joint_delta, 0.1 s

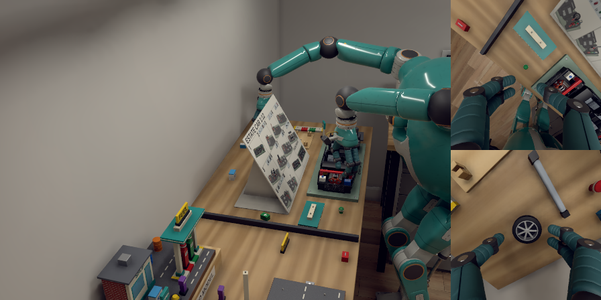R joints 111 58 -112 59 119 -68 -25, 625 -335 844, 0 0 -100, 74 67 0, 71, tips 0 -45 145, 12 44 146, -12 44 147. L joints 134 93 -108 127 -73 78 -11, 390 283 972, 0 0 -100, 42 -91 0, 34, tips 0 26 145, 12 -25 146, -12 -25 147. Torso joints 428. Base. Camera 640 1535 1688, 8 -89 -46, -100 -6 -6

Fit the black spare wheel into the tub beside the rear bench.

R483490504493496512501501t500499500i500500500m500500500 L500500500501500500500501t500500500i500500500m500500500 B500500500
